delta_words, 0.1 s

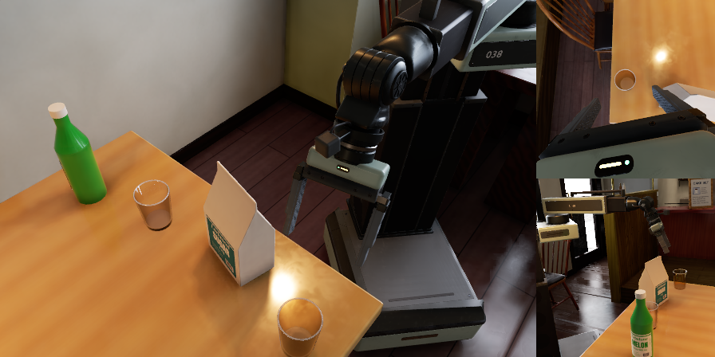R 90 540 412, -20 91 -36, -88 -1 47, 110. Camera 770, 0 70 71, 100 0 0

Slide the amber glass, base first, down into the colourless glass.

R down 29 tipaway 0
